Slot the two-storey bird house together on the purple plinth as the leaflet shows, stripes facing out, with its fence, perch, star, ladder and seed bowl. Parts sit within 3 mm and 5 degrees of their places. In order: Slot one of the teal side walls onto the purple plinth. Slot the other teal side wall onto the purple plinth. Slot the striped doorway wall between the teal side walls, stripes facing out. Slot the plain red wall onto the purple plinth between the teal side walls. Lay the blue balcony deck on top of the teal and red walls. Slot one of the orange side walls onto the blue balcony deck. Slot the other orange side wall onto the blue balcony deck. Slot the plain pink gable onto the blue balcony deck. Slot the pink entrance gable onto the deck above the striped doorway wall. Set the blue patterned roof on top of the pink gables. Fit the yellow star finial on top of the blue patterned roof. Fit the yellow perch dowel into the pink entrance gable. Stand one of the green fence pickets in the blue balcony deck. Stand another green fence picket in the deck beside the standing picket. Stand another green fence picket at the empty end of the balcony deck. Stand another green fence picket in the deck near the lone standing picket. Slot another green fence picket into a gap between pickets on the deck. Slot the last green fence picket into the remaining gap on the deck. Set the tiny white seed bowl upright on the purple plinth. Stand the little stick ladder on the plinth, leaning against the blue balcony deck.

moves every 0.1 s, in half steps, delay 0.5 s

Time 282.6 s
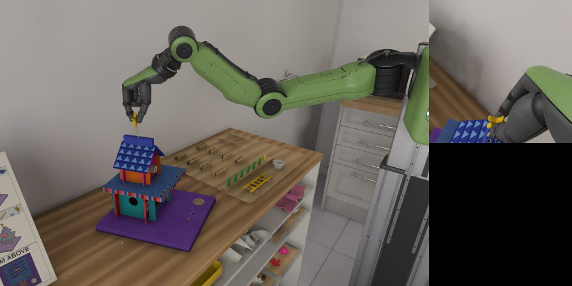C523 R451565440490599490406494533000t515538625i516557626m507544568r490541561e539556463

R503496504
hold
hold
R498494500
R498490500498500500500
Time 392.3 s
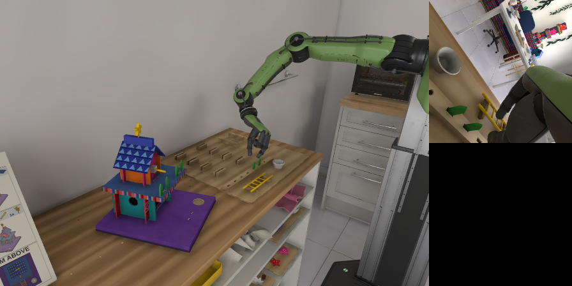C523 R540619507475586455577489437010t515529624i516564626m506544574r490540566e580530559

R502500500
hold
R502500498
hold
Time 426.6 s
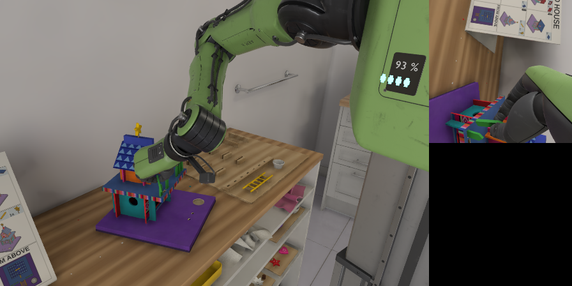C523 R471590407500573569401511488000t515539624i516555625m506544570r490541563e503518443

R472520520499512508500
R479512509
hold
hold
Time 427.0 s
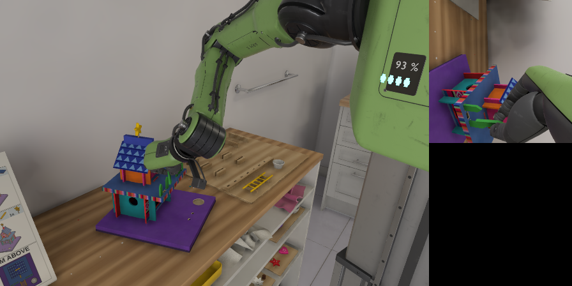C523 R475591417511570570401501515000t515539624i516555625m506544570r490541563e507521444

hold
hold
R498496500502502502500
R498492500
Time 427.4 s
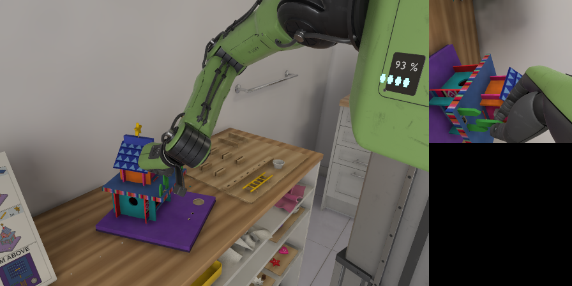C523 R471595422515571569404495526000t515539624i516555625m506544570r490541563e510525443

R500494500502502502500
R500496500
hold
hold
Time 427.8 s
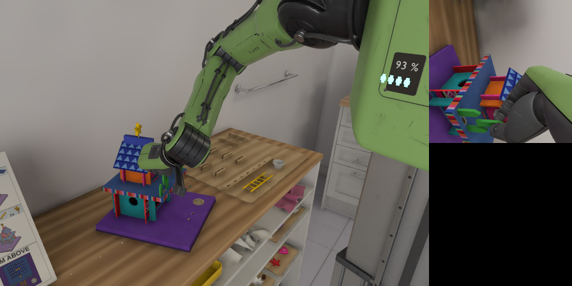C523 R471595422514571569403495526000t515539624i516555625m506544570r490541563e509524443

R500502498
R500510498e500512500
R500524500e500526500
R502536500e500536500
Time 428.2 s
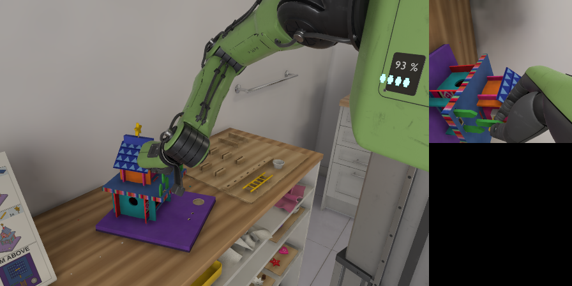C523 R470594423515570570404493527000t515539624i516555625m506544570r490541563e509525443

R502536500e500536500
R500524498e500526500
hold
hold
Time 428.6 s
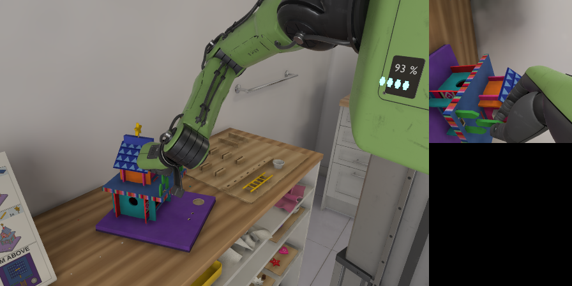C523 R470595422515570570404493527000t515539624i516555625m506544570r490541563e509525443

hold
hold
hold
R500504500
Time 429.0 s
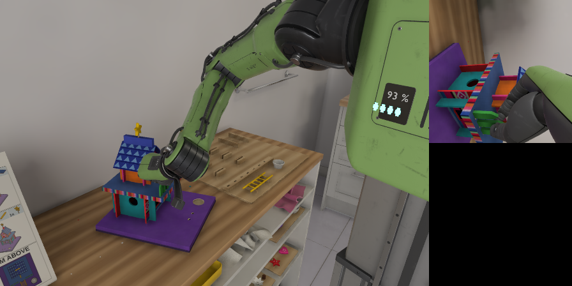C523 R470602422515570570404493527000t515539624i516555625m506544570r490541563e509532443

R502508500e500508500
R502508500
hold
hold
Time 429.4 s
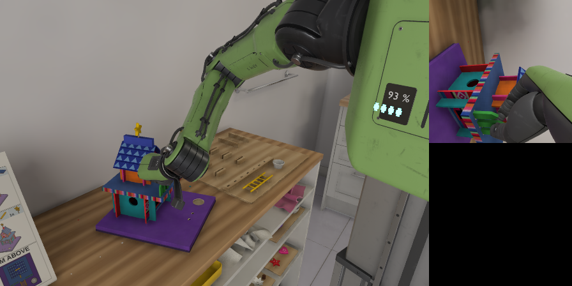C523 R470602422515570570404493527000t515539624i516555625m506544570r490541563e509532443

Ri500499500
Rt500501500
Rt500499500i500501500
Rt500498500i500502500
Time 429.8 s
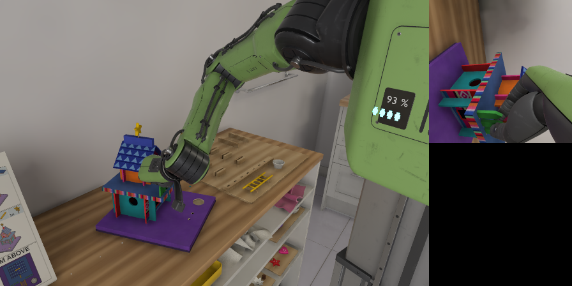C523 R471603422515570570404493527000t515539624i516555625m506544570r490541563e509534443

Rt500496500i500504500
Rt500495500i499505500
Rt500494500m500500502r500500502
Ri499503500r500499502
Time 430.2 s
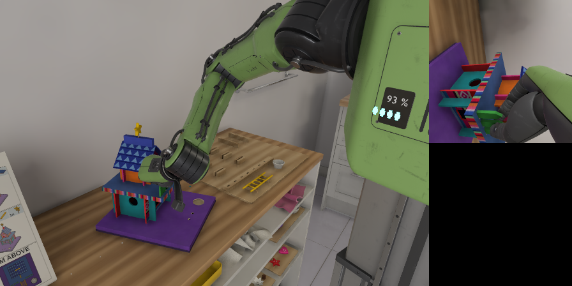C523 R471603423515570570404493527000t515539624i516556625m506544570r490541563e509534443

Ri500502500m500500502r500499502
Rm500500502r500499502
hold
hold
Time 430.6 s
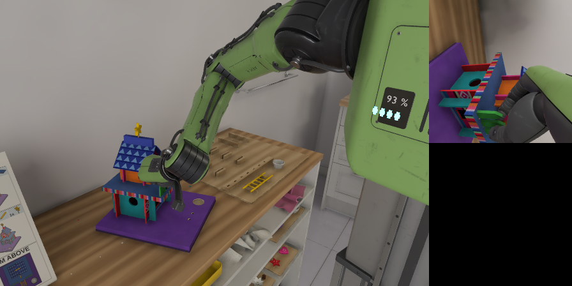C523 R471603423515570570404493527003t515534624i516560625m506544570r490541563e509534443

R496500486498500498500
R493500477496500497500
R494500483
hold
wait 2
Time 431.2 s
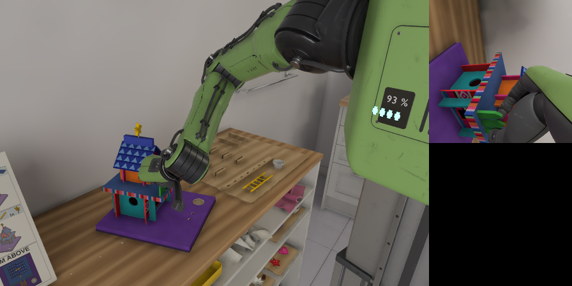C523 R471603423515570570404493527007t515531624i516562625m507544574r490540566e509534443

hold
R502498500
R502488500e500490500
R500472500e500474500
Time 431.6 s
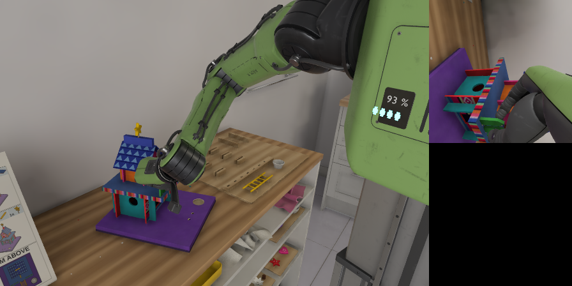C523 R469603419516571568404496527007t515531624i516562625m507544574r490540566e510537442

R500458500e500460500
R500452500e500454500
R500456500e500458500
R500470500e500470500
R500488500
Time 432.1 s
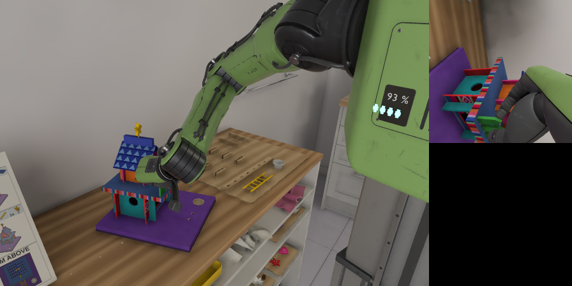C523 R470601419516571569404495527007t515531624i516562625m507544574r490540566e510536442

R500498500
hold
hold
hold
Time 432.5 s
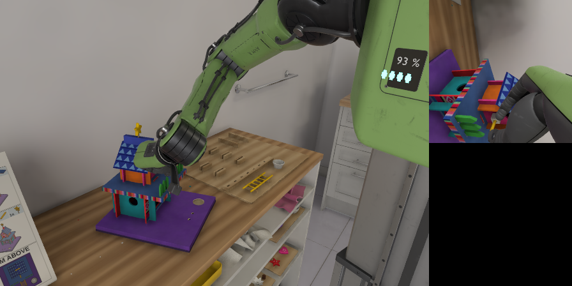C523 R470592419516571568404495527007t515531624i516562625m507544574r490540566e510527442

Rt500498501i500504501m500500502
Rt500488502i500515503m499500513
Rt500473502i503529502m498516537
Rt500464499i503532499m497545546
Rt500469496i507527496m500558534
Rt500482496i506516497m502541513
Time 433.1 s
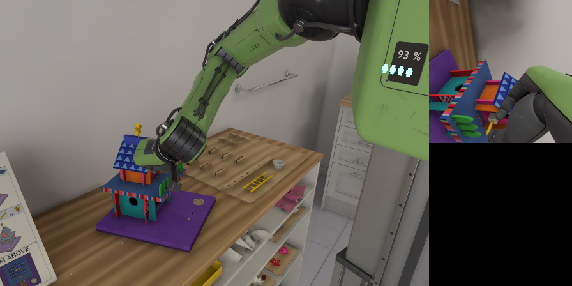C523 R470591419516571569404495527007t515531624i516562625m507544574r490540566e510525442

Rm502523501
hold
hold
hold
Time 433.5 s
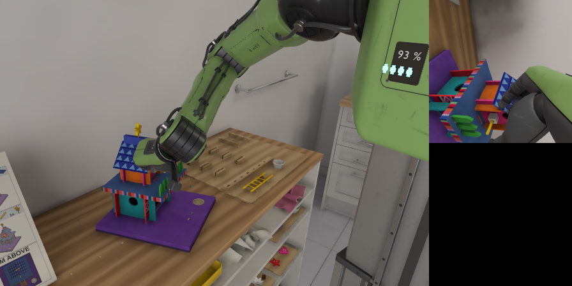C523 R469591419516571569404495527054t515506627i518590628m504559612r490540566e510525442

hold
R497506490496494497500t500504501i500496501m500498500
R495512478493486493500t500516501i500487501m500489500
R492516467489476489500t500517502i500486501m500487501
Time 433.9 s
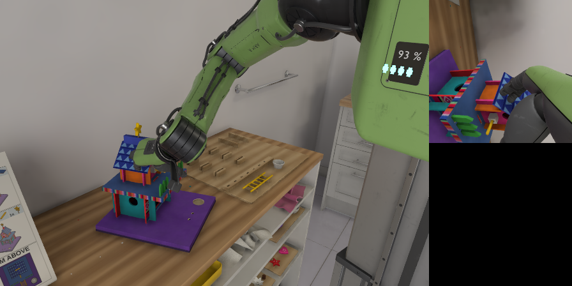C523 R469591419516571569404495527096t515488623i524606624m506605625r490540566e510525442

R490520459486470488500t500514500i500488500m500487500
R490522455486468486500t500506500i500496500m500489500
R490522453486470488500t500503500i500496500m500495500
R488522453485468490500t500502500i500499500m501500500
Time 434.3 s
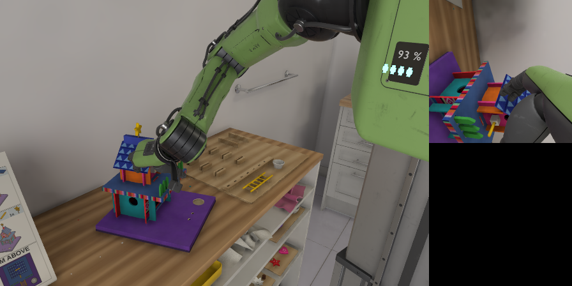C523 R469592418515572568403497524096t515490623i524603625m506605625r490540566e510526442

R490520453485468492500t500504500i500499500m500501500r500501499
R489518451485468492500t500501500i500498500m500498500r501500500
R489518449483466494500t500502500i500499500r500500499
R489518451483466496500t500499500i500498500r500500501
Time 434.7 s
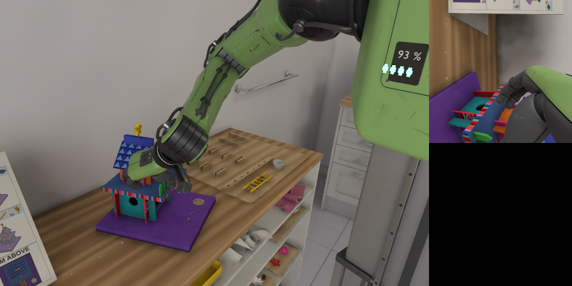C523 R467597409508577563400508502067t515507624i524589626m506588625r490540566e511526442

R487516451483468496500m500499500
R485516451482468498500
R485514451480468501500t500499500
R484516454480470501500
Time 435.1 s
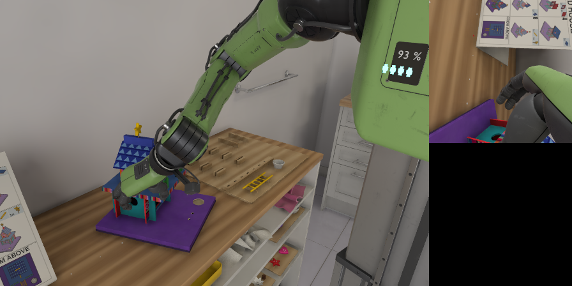C523 R464601398499583555404514477063t515509624i524587625m506587625r490540566e512528442

R480520458478472501500
R472524469472476502500
R463530483470482500500
R453538512467494498500
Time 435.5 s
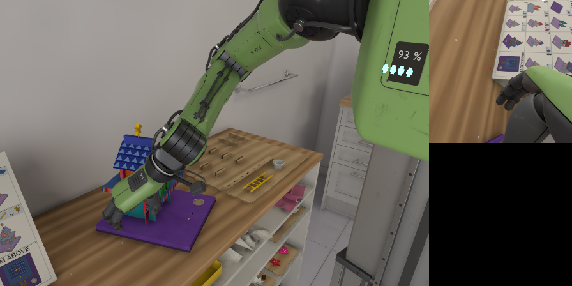C523 R461605387488590543413511453062t515509624i524586626m506586625r490540566e512528442

R446540537469506496500
R457530544477512495500
R472518534485512496500
R488508518
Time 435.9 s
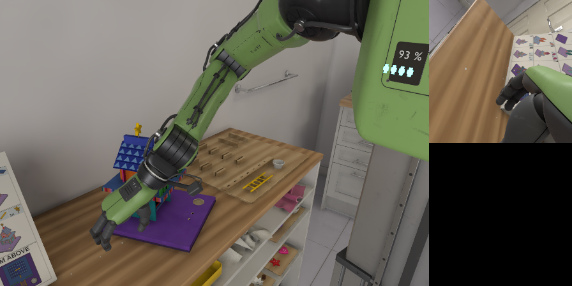C523 R456610379481595523424500435063t515508624i524586626m506586625r490540566e511527442

R497502504498502500500
hold
hold
B500500504
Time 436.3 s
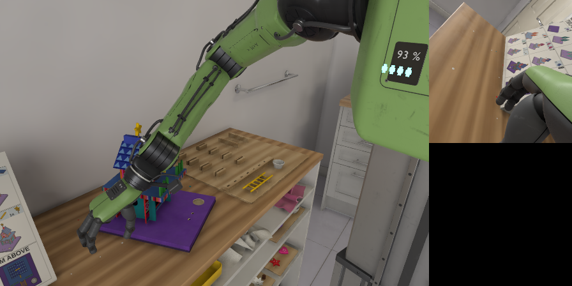C523 R446617385485599505421491439063t515508624i524586626m506586625r490540566e509525442

B500500517
R500498498 B501500536
R499498496 B501500552
B501500561
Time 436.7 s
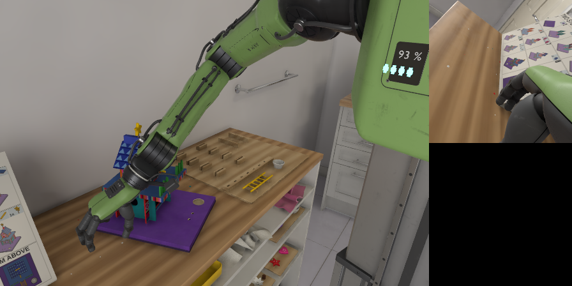C523 R445618387485599504420490441063t515508624i524586626m506586625r490540566e509525442

R499500496 B501500562
B501500557
B500500547
B500500531
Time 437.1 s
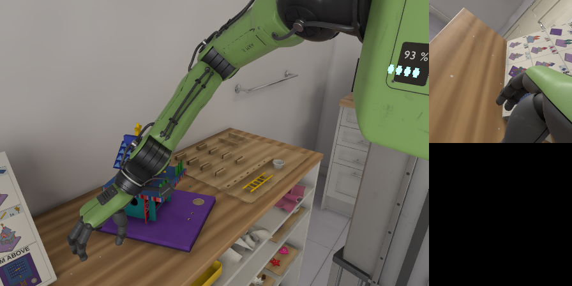C523 R443618377485599502424490436063t515508624i524586626m506586625r490540566e504525438

hold
R501500504 B497500501
B492500498
B485500499
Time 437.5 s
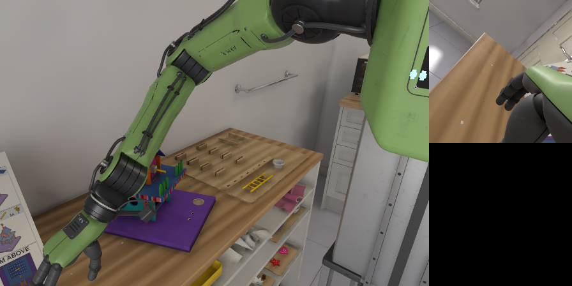C523 R439618352485599500437490423063t515508624i524586626m506586625r490540566e489525423

B480500499
B474500500
B469500500
B463500500
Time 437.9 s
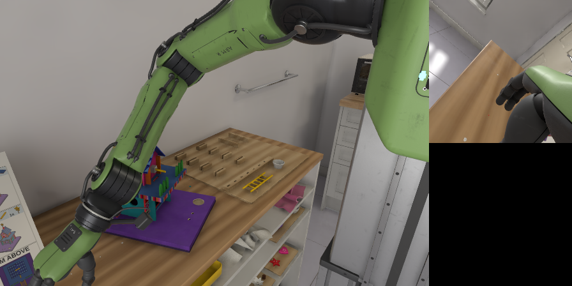C523 R439618347485599500440491421063t515508624i524586626m506586625r490540566e484525418

B459500500
B454500501
B449500501
B445500500
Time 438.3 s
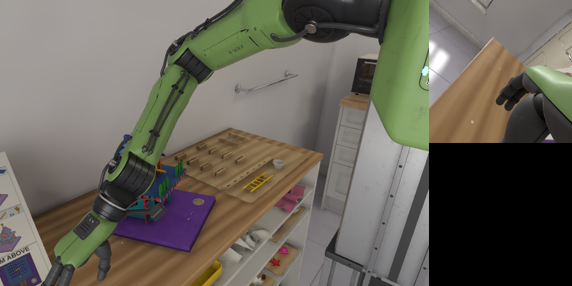C523 R445618355485599500440490421063t515508624i524586626m506586625r490540566e489525425

B442500500
B438500501
B435500501
B433500501
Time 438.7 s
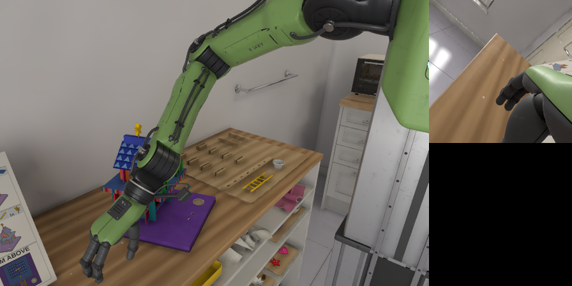C523 R456618370485599500440490421063t515508624i524586626m506586625r490540566e500525439

B430500500
B428500500
B427500500
B426500501
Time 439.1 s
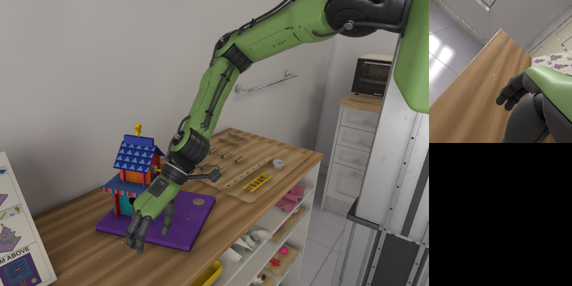C523 R471618391485599499440490421063t515508624i524586626m506586625r490540566e514525459

B425500501
B425500501
B426500501
B427500501
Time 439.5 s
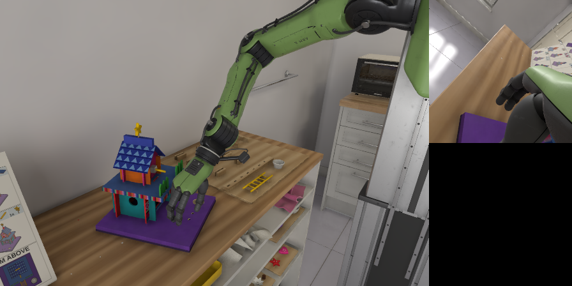C523 R489618415485599499440490421063t515508624i524586626m506586625r490540566e532525483

B428500500
R500500498 B429500500
B432500501
B435500501
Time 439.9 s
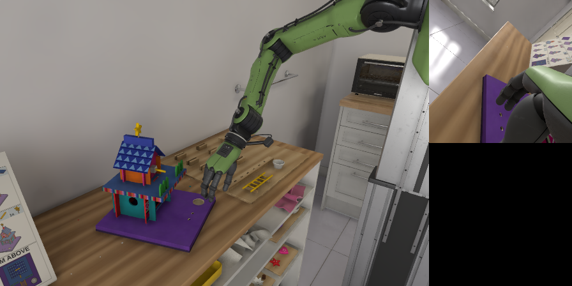C523 R508618441485599499440490421063t515508624i524586626m506586625r490540566e551525509

B438500500
B441500500
B445500501
B449500501
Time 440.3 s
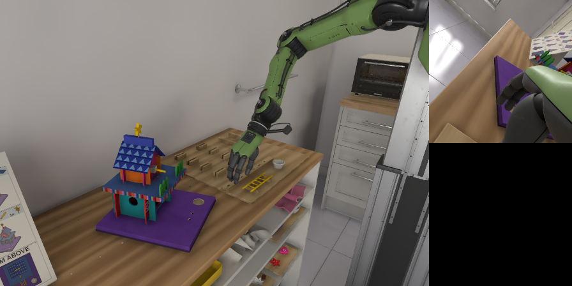C523 R526618466485599499440490421063t515508624i524586626m506586625r490540566e569525534

B453500500
B458500500
B464500500
B469500500
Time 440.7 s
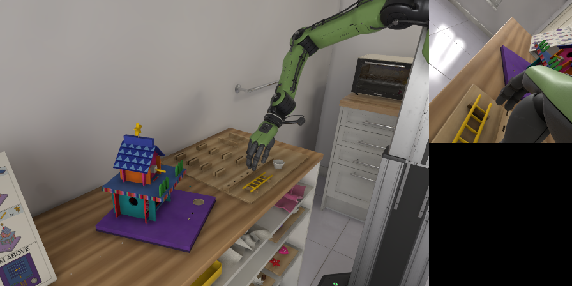C523 R542618487485599499440490420063t515508624i524586626m506586625r490540566e585525556

B473500500
B479500500
B485500500
B491500500
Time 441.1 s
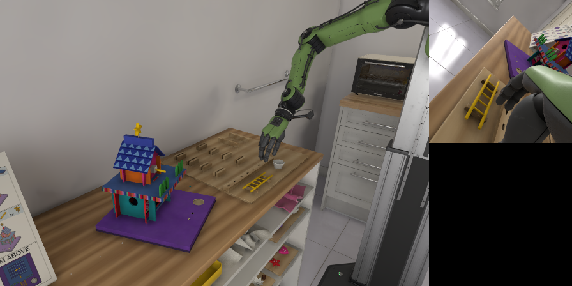C523 R554618503485599499440490420063t515508624i524586626m506586625r490540566e597525573

hold
hold
hold
hold
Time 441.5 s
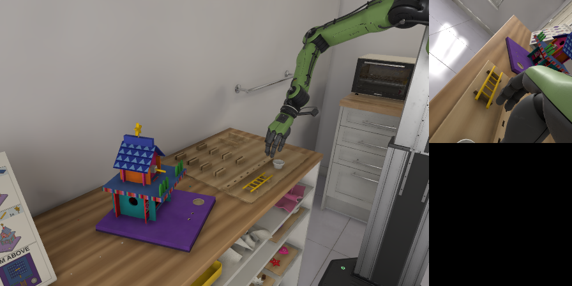C523 R560618512485599499440490420063t515508624i524586626m506586625r490540566e604525582

hold
hold
R500492500e500494500
R500486498e500486500
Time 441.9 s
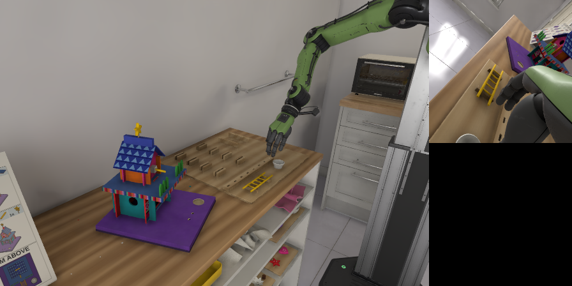C523 R560618513485599499440490420063t515508624i524586626m506586625r490540566e605525584

R500484498e500484500
hold
hold
hold
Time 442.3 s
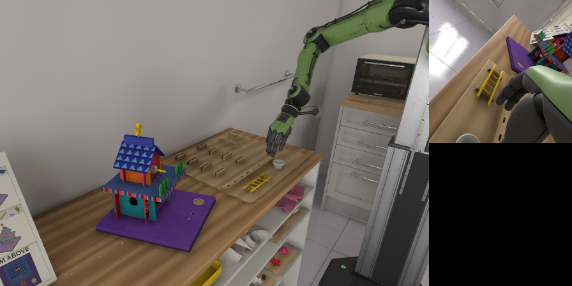C523 R561617513485599499440490420063t515508624i524586626m506586625r490540566e605525584

R500500500
hold
R504506503
R520534517500502500500
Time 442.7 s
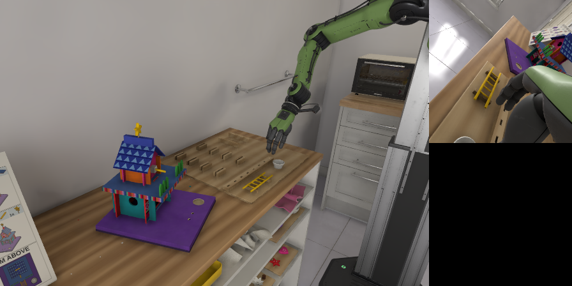C523 R561615513485599499440490420063t515508624i524586626m506586625r490540566e605523584

R532554526
R525538519500502500500
R509512507
hold
hold
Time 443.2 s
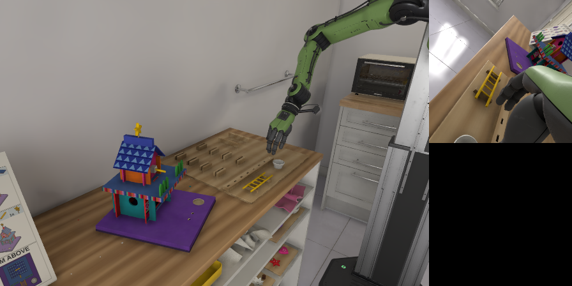C523 R561616513485599499440490420063t515508624i524586626m506586625r490540566e606523584

hold
hold
hold
hold
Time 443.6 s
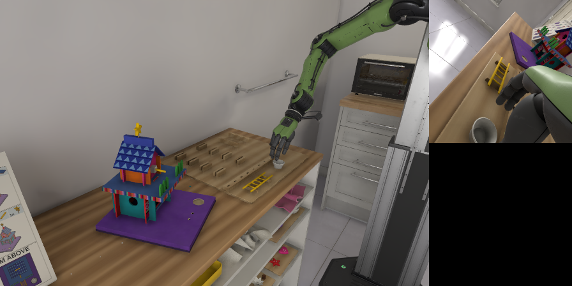C523 R565623517485599499439490421063t515508624i524586626m506586625r490540566e614531586

hold
R502506502
R504510503
hold
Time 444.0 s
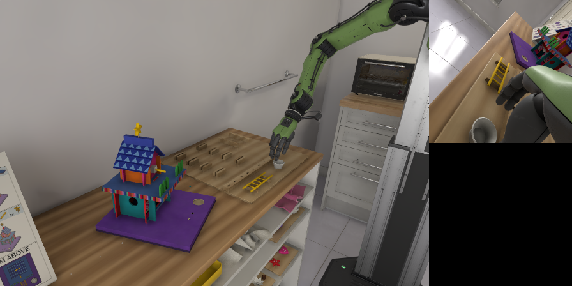C523 R565623517485599499439490421063t515508624i524586626m506586625r490540566e614531586

R500502500
hold
hold
hold
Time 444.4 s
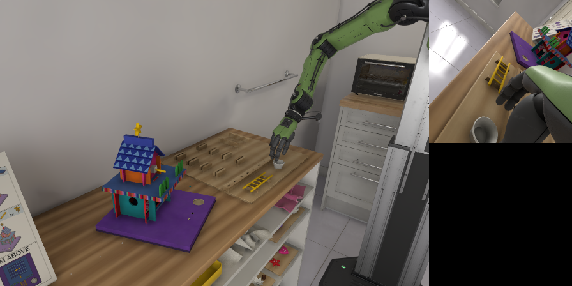C523 R565624517485599500439490421063t515508624i524586626m506586625r490540566e614531586

hold
R502504500
R502516500e502518500
R500530498e498530500
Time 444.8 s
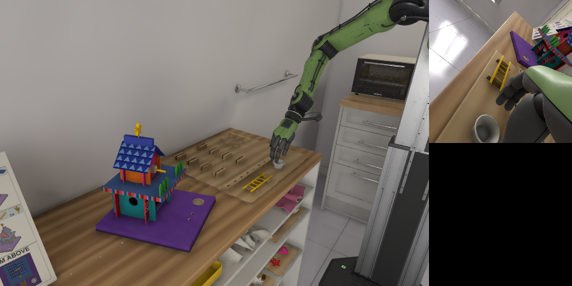C523 R565625517485599499439490421063t515508624i524586626m506586625r490540566e615532586

R498532498e498534500
R498522498e500522500
Re502508500
R502500500
hold
